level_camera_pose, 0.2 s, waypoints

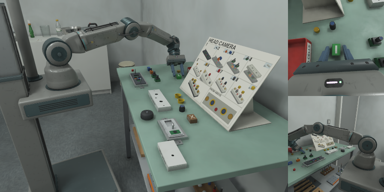R 202 419 1184, 11 72 -68, -99 -1 -17, 44. Base. Camera 444, -1 43 90, 100 2 0
R551605546511572432401499483044 B500500500

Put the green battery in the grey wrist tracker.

R550605546511573432402499483044
